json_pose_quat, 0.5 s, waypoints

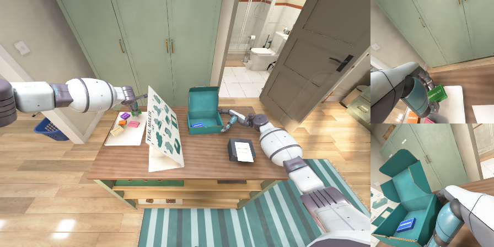R 741 -228 887, -7 86 -50, 100 8 -1, 119, tips 21 -22 146, 30 143 145, 6 141 147. L 820 359 908, 3 2 -100, -85 -53 -3, 39, tips 21 -29 153, 30 -88 154, 5 -89 154. Base. Head 0 47. Camera 110 0 1546, 68 0 -73, 0 -100 0
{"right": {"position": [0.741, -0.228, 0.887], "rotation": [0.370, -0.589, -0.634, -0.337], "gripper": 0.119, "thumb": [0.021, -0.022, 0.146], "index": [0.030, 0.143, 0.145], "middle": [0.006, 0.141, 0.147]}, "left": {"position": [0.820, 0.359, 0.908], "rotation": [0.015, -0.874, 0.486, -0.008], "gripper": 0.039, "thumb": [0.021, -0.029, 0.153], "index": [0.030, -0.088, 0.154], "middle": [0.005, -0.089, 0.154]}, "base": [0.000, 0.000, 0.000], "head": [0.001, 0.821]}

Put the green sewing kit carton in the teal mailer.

{"right": {"rotation": [0.370, -0.590, -0.633, -0.337], "thumb": [0.022, -0.014, 0.149], "index": [0.030, 0.138, 0.148], "middle": [0.006, 0.139, 0.147]}, "left": {"position": [0.794, 0.397, 1.041], "rotation": [0.012, -0.868, 0.496, -0.006], "gripper": 0.024, "thumb": [0.022, -0.040, 0.151], "index": [0.030, -0.082, 0.153], "middle": [0.005, -0.084, 0.153]}}
